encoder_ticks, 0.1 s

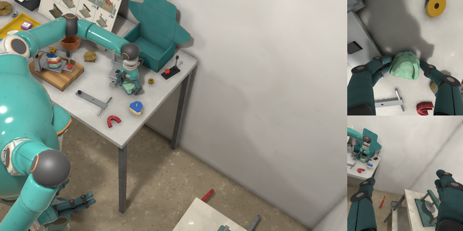R joints 168 65 74 144 -132 -115 -132, 155 -370 347, 90 42 -9, 40 -76 52, 126, tips 0 -75 146, 12 74 147, -12 74 147. L joints 63 53 -50 97 -107 95 -8, 477 216 17, -1 -1 -100, 51 -86 0, 61, tips 0 40 146, 12 -36 147, -12 -40 147. Torso joints 474. Base. Camera 143 -971 1629, 25 51 -83, 95 -31 10
3961,2790,2894,3682,541,743,552,126,0,-75,146,12,74,147,-12,74,147,2763,2648,1482,3153,830,3126,1959,61,0,40,146,12,-36,147,-12,-40,147,474,0,0,2048

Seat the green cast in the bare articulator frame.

3961,2790,2894,3682,541,743,552,126,0,-75,146,12,74,147,-12,74,147,2763,2648,1483,3153,830,3125,1959,52,0,35,146,12,-31,147,-12,-35,147,474,0,0,2048
